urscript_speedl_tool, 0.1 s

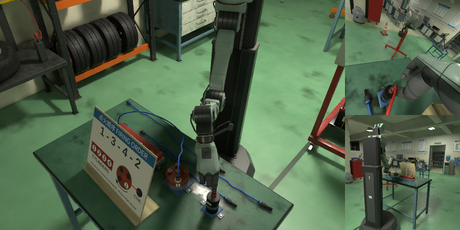R 148 925 708, 14 99 -2, -8 -1 -100, 18, tips 22 30 149, 20 81 150, 8 53 89, -13 49 80. Base. Camera 1920, -1 64 77, 100 1 0

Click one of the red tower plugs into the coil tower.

speedl(in_tool([-0.002, 0.002, -0.009, 0.00, 0.00, 0.00]), a=5)
rq_move(215)
set_thumb([0.000, 0.000, 0.000])
set_index([0.000, 0.000, 0.000])
set_middle([0.000, 0.000, 0.000])
set_ring([0.000, 0.000, 0.000])
set_base([0.000, 0.000, 0.00])
